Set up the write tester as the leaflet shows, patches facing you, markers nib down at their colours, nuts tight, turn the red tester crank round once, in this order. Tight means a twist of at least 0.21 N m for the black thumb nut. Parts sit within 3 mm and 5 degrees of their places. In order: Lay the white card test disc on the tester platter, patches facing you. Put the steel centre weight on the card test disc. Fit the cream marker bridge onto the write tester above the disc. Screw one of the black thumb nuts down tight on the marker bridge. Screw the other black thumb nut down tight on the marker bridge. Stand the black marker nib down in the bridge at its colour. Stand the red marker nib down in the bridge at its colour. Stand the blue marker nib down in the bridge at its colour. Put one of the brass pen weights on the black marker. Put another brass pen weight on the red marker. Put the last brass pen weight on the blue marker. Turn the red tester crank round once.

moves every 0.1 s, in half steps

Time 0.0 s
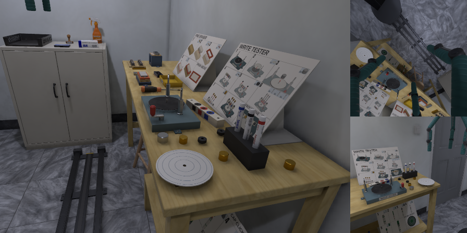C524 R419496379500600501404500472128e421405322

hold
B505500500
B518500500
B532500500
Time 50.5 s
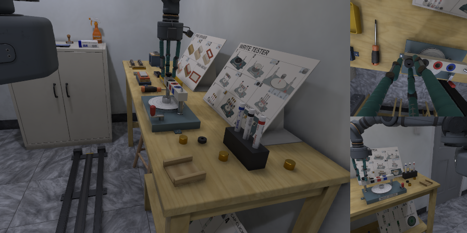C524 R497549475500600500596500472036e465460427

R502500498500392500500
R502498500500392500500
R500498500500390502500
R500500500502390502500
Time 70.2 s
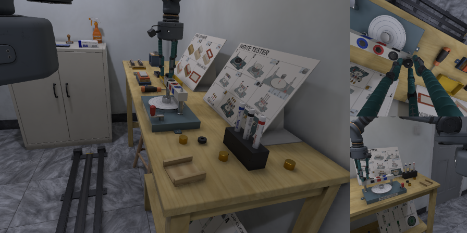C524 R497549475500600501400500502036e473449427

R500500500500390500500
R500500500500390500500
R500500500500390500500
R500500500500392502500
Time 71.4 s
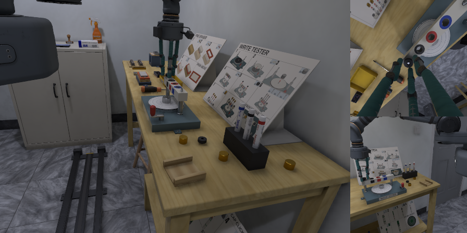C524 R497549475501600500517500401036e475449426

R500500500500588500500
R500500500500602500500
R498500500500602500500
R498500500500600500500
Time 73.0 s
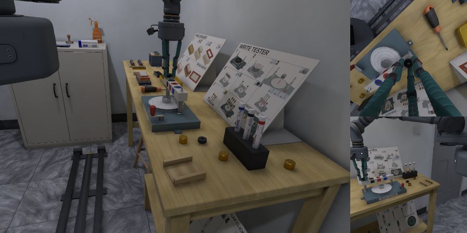C524 R497549475500600501473499596026e469452427

R498498500498602500500
R498498500500600500500
R498498500500602500500
R498498500498602500500
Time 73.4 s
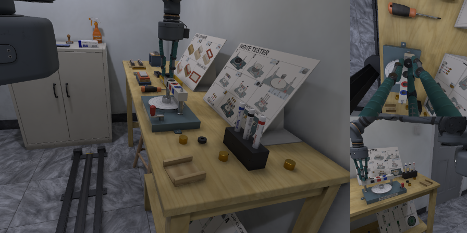C524 R498549475500600501548499588026e468454427

R498498500498600500500
R498498500500600500500
R498498500500594500500
R498498500498560500500
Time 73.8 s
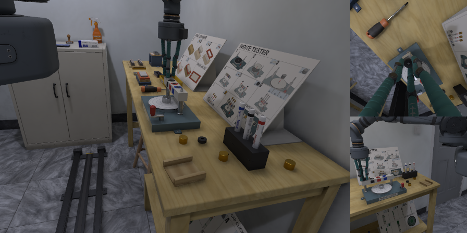C524 R498549475500600501595500532026e467457427

R498498502498522500500
hold
hold
R498498500500546500500
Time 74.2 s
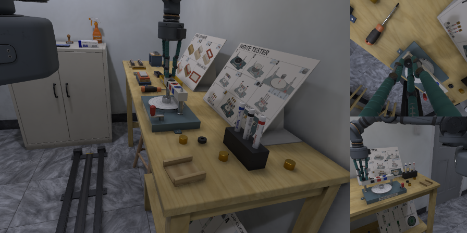C524 R497549475500600500597500523026e467457427

R498498500500586500500
R498498500500564500500
R498498500500524500500
hold
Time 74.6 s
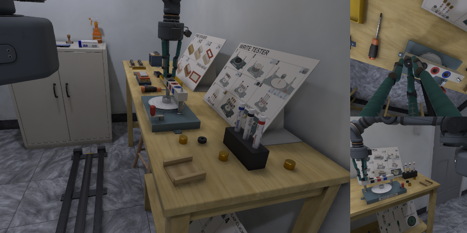C524 R497549475500600500598500482027e466459427

hold
R498498500500548500500e494516499
R498498500500586500500
R498498500500566500500
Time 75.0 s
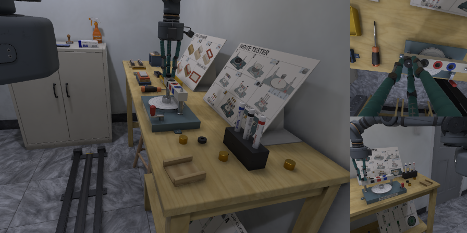C524 R498549475501600500585500447027e465461427

hold
hold
hold
R498500502500456500510
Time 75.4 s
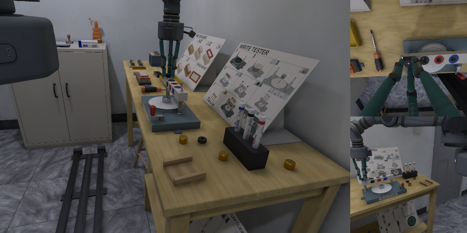C524 R497549475500600500582500443026e465462427

R498500500500408500500
R500500502502390500500
R502500500500390502500
R502500500500390500500
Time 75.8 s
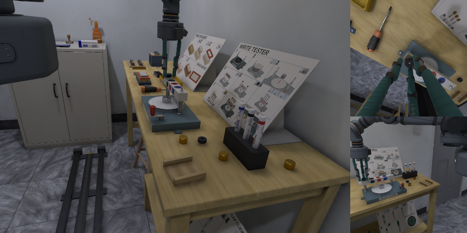C524 R497549475500600500599500515036e466458427

R502500498502390500500
R500498500502392500500
R500500500500392500500
R500500500500390500500
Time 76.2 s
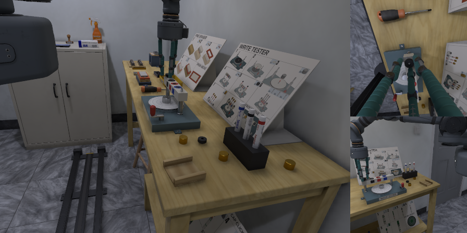C524 R497548475501600500554499584036e468454428

R502500498500400502500
R500500500500438502500
R500500500
hold
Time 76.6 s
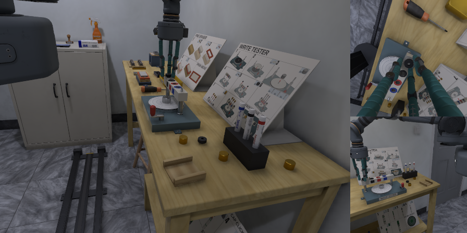C524 R497549475500600500509500600036e469453428

R500500500500500500464
hold
hold
hold
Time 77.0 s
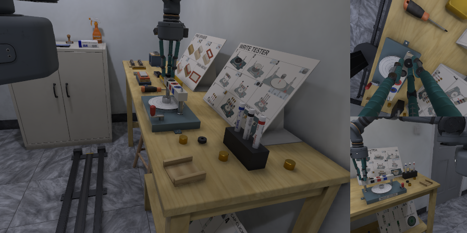C524 R497549475500600500509500600027e469453428

hold
hold
R498500500500508500500
R498500500500548500500
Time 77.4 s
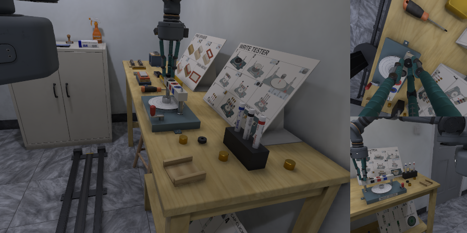C524 R497549475500600500510500599026e469453428

R498500500500582500500
R498500500500562500500
R498500500500526500500
hold
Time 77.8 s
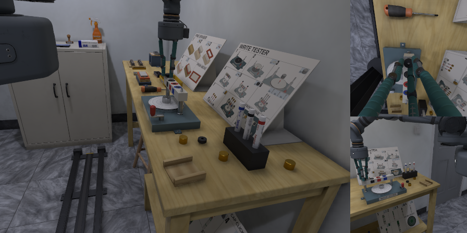C524 R497549475500600500548499588027e468453427

R498500500500502500500
hold
R498500500500508500500e494506499
R498500500500546500500e494512501
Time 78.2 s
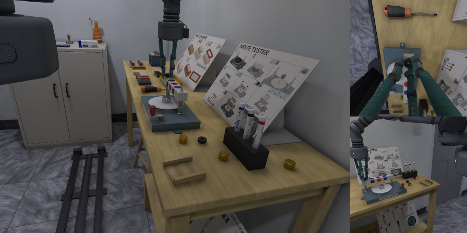C524 R497549475501600501550499586027e468454427

R498500500500588500500
R498500500500608500500
R498500500500604502500
R498500502500568500500
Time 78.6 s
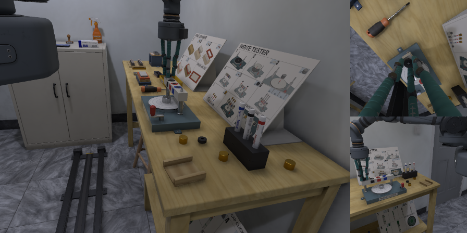C524 R498549475500600501594500533027e467457427

R498498502498524500500
hold
hold
R498498500500548500500
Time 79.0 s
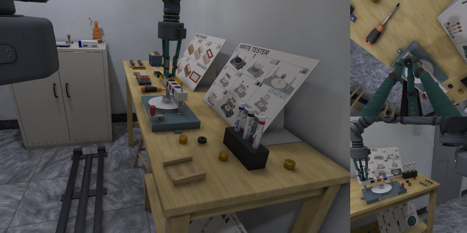C524 R497549475500600500597500523026e466457427

R498498502500594500500
R498500502500612500500
R498500502500608500500e491522496
R498500502500574500500
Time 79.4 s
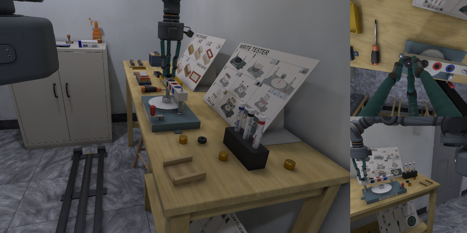C524 R498549475500600500590500456028e465460427

R498500500500532500500
hold
hold
R498500502500454502510
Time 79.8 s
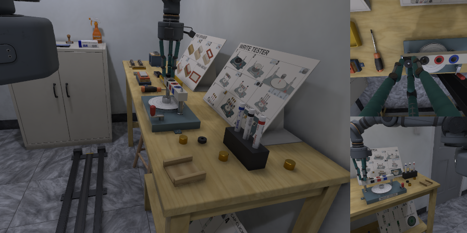C524 R497549475501600500585500447026e465461427

R498500502500406502500
R498500502500390500500
R502498500502390500500
R502498498502390500500
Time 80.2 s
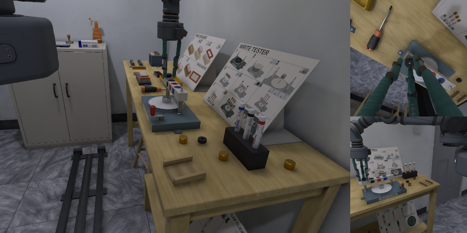C524 R497549475500600500599500517036e466457427

R502500498502392500500
R500500500500392500500
R502500500500390500500
R500500500500390500500
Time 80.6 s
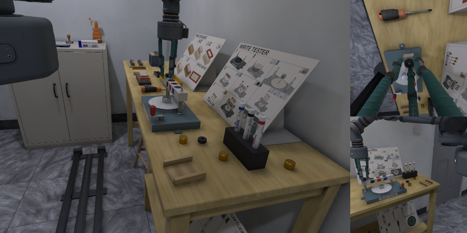C524 R497549475501600500553499585036e468454428

R500500498500392502500
R500498500500392502500
R502500500502392500500e504494499
R500500500502392500500
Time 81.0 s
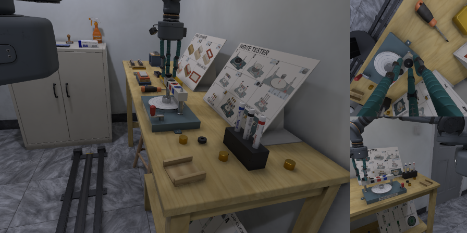C524 R497549475501600500474500597036e469452427

R498500500500390500500
R500500500500390502500
R502500498500390502500
R502500500500390500500
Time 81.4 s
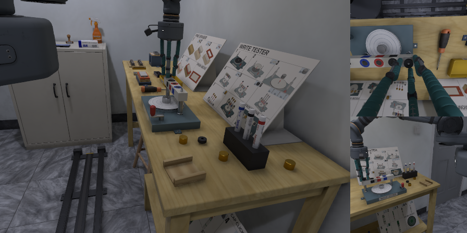C524 R497549475500600500411500545036e471450427

R498500502500390500500
R498500500500392502500
R500500500500400502500
R502500498500438500500
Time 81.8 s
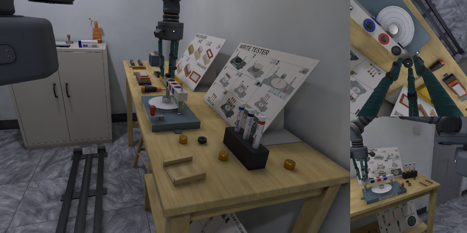C524 R497549475500600500406500466036e473449427

R500500500500478500500
hold
R500500500500502500464
hold
